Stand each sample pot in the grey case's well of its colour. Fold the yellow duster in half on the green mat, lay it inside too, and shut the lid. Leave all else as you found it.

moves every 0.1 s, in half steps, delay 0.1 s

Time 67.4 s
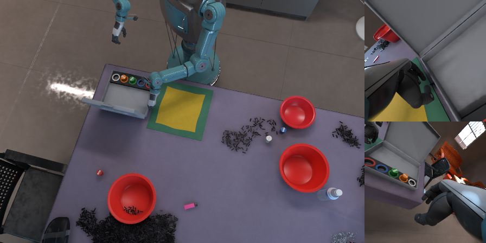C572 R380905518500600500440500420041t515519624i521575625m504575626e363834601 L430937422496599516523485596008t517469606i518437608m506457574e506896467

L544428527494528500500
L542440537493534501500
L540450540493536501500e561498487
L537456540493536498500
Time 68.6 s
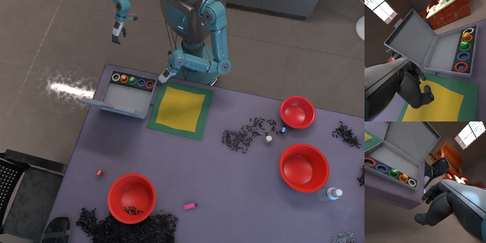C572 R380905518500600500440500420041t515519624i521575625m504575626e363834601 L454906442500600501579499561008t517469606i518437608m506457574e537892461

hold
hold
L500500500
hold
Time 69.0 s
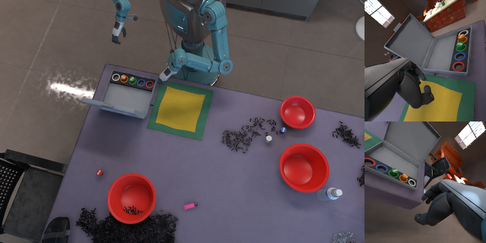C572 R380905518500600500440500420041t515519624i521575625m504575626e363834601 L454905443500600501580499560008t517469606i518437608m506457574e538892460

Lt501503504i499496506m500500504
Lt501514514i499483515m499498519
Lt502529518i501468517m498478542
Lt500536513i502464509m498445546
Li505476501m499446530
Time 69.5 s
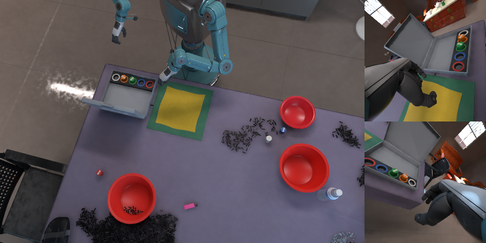C572 R380905518500600500440500420041t515519624i521575625m504575626e363834601 L454905443500600501580499560061t519496625i518404626m504437616e538892460

Lt497515498m500462509
Lt497507498m500481500
hold
hold
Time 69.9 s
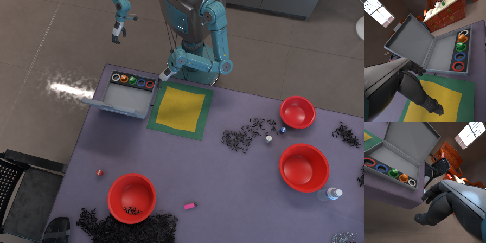C572 R380905518500600500440500420041t515519624i521575625m504575626e363834601 L454905443500600501580499560096t516512623i521398625m504395626e538892460

hold
hold
B501503505
B502508514
B503514523
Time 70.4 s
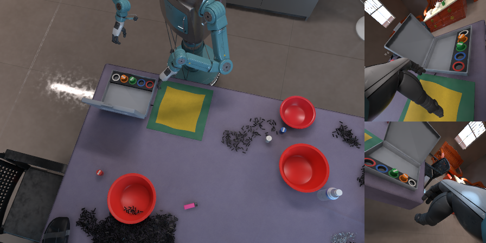C572 R381905516500600500441500419041t514519624i521575625m504575626e363834597 L456905442500600501579499561096t515513623i521398625m504394625e540892460

B504519531
B505524540
B506529548
B506533554
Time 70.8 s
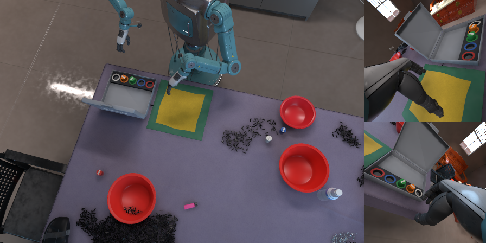C572 R392905497501600500450500414041t514519624i521575625m504575626e366834572 L474905431500600501573499569096t515513623i521398625m504394625e558892458

B507536560
B507539566
B507542571
B508545574
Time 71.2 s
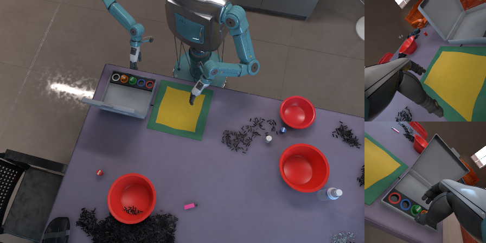C572 R416905465501600500467500405041t514519624i521575625m504575626e377834533 L510905416500600501558499582096t515513623i521398625m504394625e588892459

B508547577
B508548579
B508548580
B508547579
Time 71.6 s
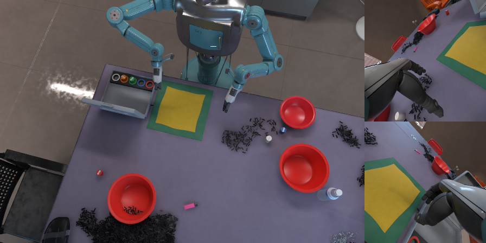C572 R456905432500600500491500400041t514519624i521575625m504575626e401834488 L558905407500600501537499593096t515513623i521398625m504394625e624892468

B507547578
B507545575
B508543572
B508541568
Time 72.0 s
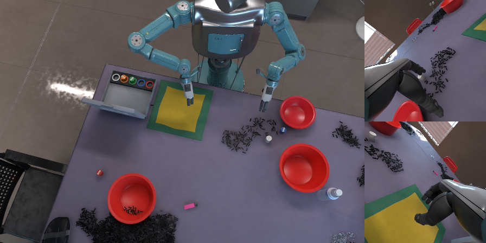C572 R500905411500600500515500401041t515519624i521575625m504575626e434834453 L606905411499600501513499599096t515513623i521398625m504394625e655892485

B507538563
B506534556
B505529549
B505525542
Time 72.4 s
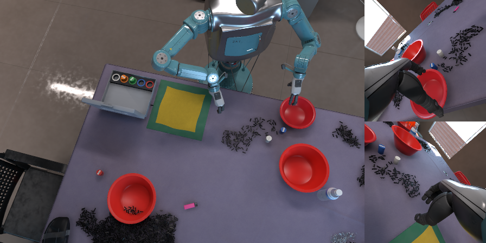C572 R539905402500600500533500406041t515519624i521575625m504575626e463834431 L642905422499600501495499600096t515513623i521398625m504394625e675892503

B505520534
B504515526
B502510517
B501505508
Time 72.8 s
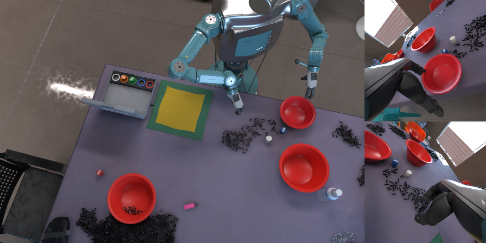C572 R559905400500600500542500409041t515519624i521575625m504575626e478834423 L660905430499600501485499599096t515513623i521398625m504394625e684892512

hold
hold
hold
hold
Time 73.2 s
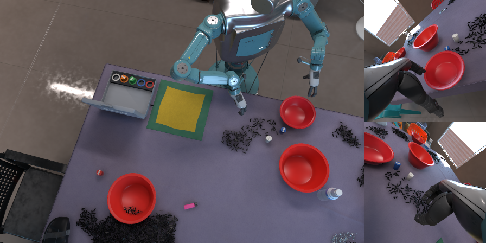C572 R560905399500600500543500410041t515519624i521575625m504575626e479834423 L661905430499600501484499599096t515513623i521398625m504394625e684892512

R516500488500498500500t501499500i500501500m500501500 L500502489500496500500t500499501i500499500m500501500
R534502472t501493500i500506500m500507500 L498502474500490500500t500493502i500505500m500506500
R554504455500496500500t500488500i500512500m500512500 L497502462500486500500t500488502i500510500m500512500
R567504446500494500500t500488500i500512500m500512500 L495504453500484500500t500487501i500511500m500512500
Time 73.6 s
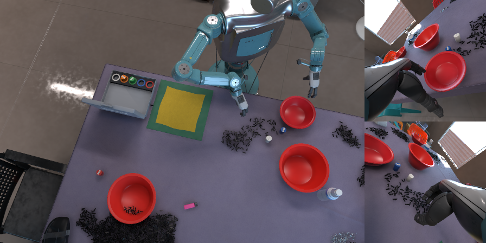C572 R565905396500600500544500410048t515515624i521578626m504579626e485834419 L661906427499600501479499598095t515509624i521401626m504398625e682892507

R576504441500492500500 L495506445500480500500t500489500i500508500m500512500
R577504436500494500500 L494506437499476499500i500504500m500505500
R577504436499494499500 L494506435499476499500m500504500
R579506438499494499500 L494504435499476499500t500499498
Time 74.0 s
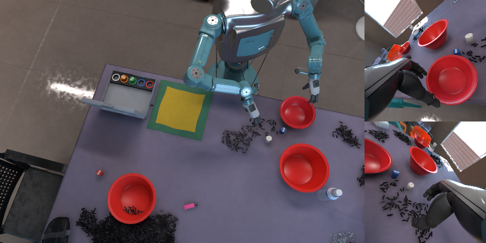C572 R581906383500600501548501412068t515506624i521588626m504588626e502835413 L659907415499600501464499593070t515495626i521411626m504410625e675893495

R577516439497492500500 L494504435499476499500t500498501i500506500m500505500
R574526439497494500500 L494506435499476499500t500499500i500501500m500501500
R569544445499496499500 L494506435499476501500t500493500i500503500m500502500
R560558453499496499500 L495504439497478500500t500485499i500506500m500504500
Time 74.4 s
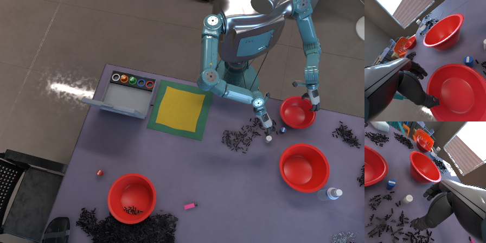C572 R597910370499600501552501415068t515505624i521588625m504588626e520839411 L658908401500600501448499586066t515494625i521414626m504413625e667891482

R547570462 L496504446499480499500t500502500i500498500m500499500
R534572472497498500500 L496504455499484499500t500506500e486476461
R521560481 L497502467499488499500e498476472
R512544489 L499502479499492499500e502482482
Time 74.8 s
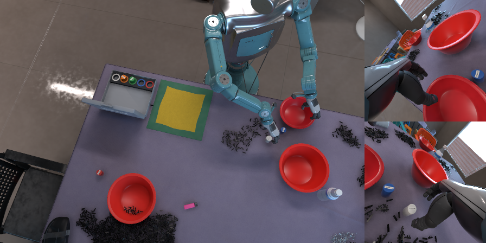C572 R606924362499600500554501416068t515505624i521588625m504588626e533849413 L657909390500600500437500578065t515492625i521413626m504413625e663886474

R504524496 L498500489499496501500m500499500
R500510497 L499500496499498501500
hold
hold
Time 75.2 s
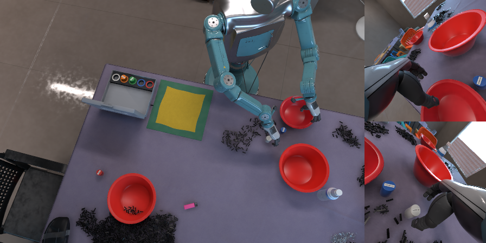C572 R607929361500600500554500416068t515505624i521588625m504588626e535852414 L657909388500600500435500576068t515494625i521412626m504412625e663885472

R501518501t500504500i500498500m501497500
R500534503501500499500t500506500i500492500m501492500
R500540503t500506500i500490500m500495500
R500536500t500505500i500495500m500495500
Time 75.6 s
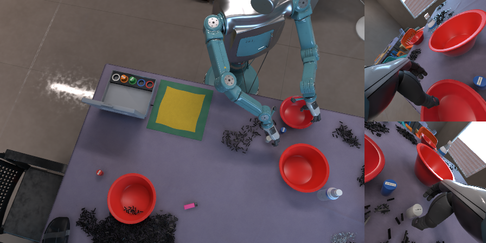C572 R608933362500600500554500416060t515509624i521584626m504584626e537855415 L657909388500600500435500576068t515494625i521412626m504412625e663885473

R501534501t500505500i500496500m500496500
R501528501t500501500i500499500m500499500
R500518500t500508499i500493499m500497499
Rt500501500i500499500
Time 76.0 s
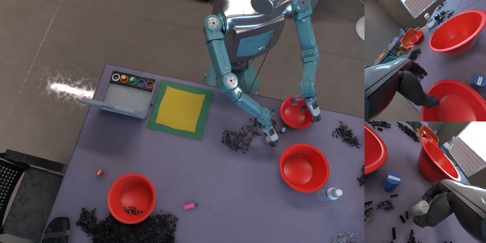C572 R608940362500600501554500416051t515513624i521579626m504580626e539859417 L657909388500600500435500576068t515494625i521412626m504412625e663885473

Rt500506500i500496500m500497500
Rt500498500i500503500m500499500
Rt500499500
Rm500501500
R497500500
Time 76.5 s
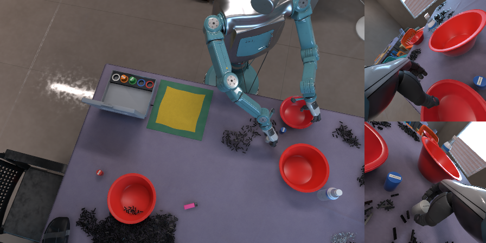C572 R608940362500600500554500416047t515516624i521578625m504578625e540859417 L657909388500600500435500576068t515494625i521412626m504412625e663885473

hold
R499500499
hold
hold
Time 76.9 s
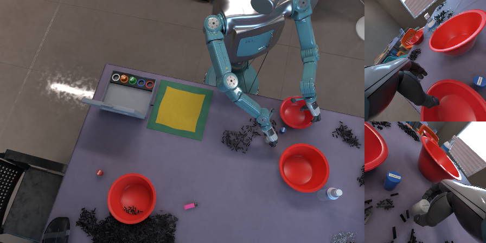C572 R607940362500600500554500416048t515516624i521578625m504578625e539859417 L657909388500600500435500576068t515494625i521412626m504412625e663885473

hold
Rt500505500i500495500m500495500
Rt500511500i500489500m500489500
Rt500512500i500489500m500488500
Rt500510500i500490500m500493500
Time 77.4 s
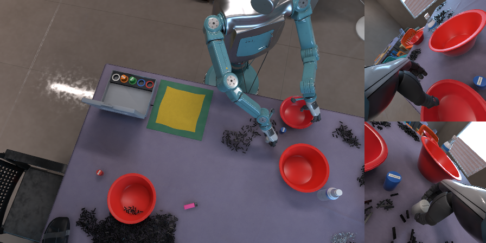C572 R607940362500600500554500416030t515524624i521570625m504569625e539859417 L657909388500600500435500576068t515494625i521412626m504412625e663885473

Rt500505499i500497499m500499499
Rt502517495i499489497m500496498
Rt503529488i499482493m500492496
Rt503530488i499480493m500491496
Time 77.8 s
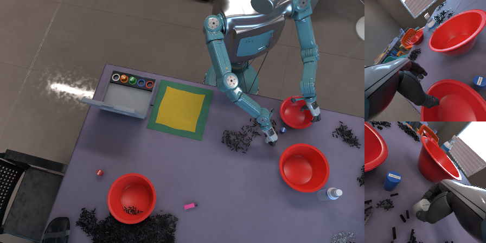C572 R607940362500600500554500416026t515528624i521569625m504568625e539859417 L657909388500600500435500576068t515494625i521412626m504412625e663885473

R500488500t503531488i499477492m500488496
R500468500
R500440500
R499418499t504531488
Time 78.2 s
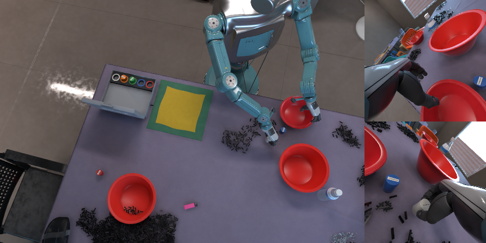C572 R607934362500600500554500416025t515527624i522568625m503567625e536855415 L657909388500600500435500576068t515494625i521412626m504412625e663885473

R496406504 L490500495
R485404514e457430480 L471504486
R465418527500502500500 L446506474
R442446546501506501500 L425508463
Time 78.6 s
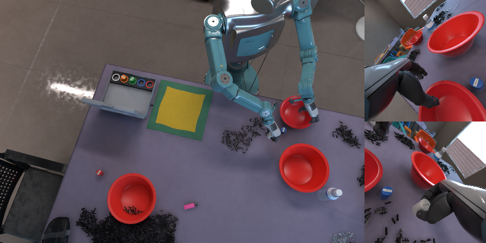C572 R604914364501600499554499416025t515527624i522568625m503567625e527841411 L651910385500600500435500576068t515494625i521412626m504412625e658884470

R427470560501506501500t504530489i498479493m501490497 L415516459501500499500
R421482565501506501500 L415532459
R418488565501506501500 L431552466e460478474
R417490566501506501500 L453572478e487480483
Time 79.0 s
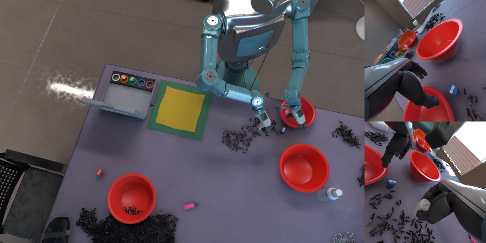C572 R588909377500600499550499413025t515527624i520568625m503567625e507836412 L634917377500600501435499576068t515494625i521412626m504412625e646880462

R418490568503506500500t504528489i500479493 L474572486e498484489
R420488566503508500500t504528490 L483556491e497490491
R421488565501508501500i500480494m501491497 L490534495e500492494
R426490561501506501500 Le503494497
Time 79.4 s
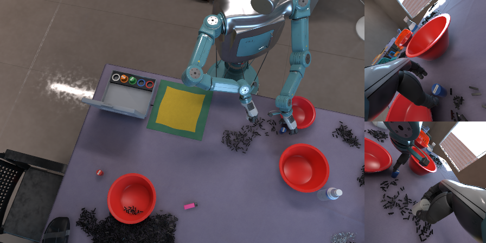C572 R571906391500600499545499411025t515527624i522568625m504567625e490834417 L630928374501600501435500576068t515494625i521412626m504412625e645877460

R439492551501504501500t503527491 L500504500
R455496539501504501500
R472498523t503526491i498482494
R487500509t503525491m501492497
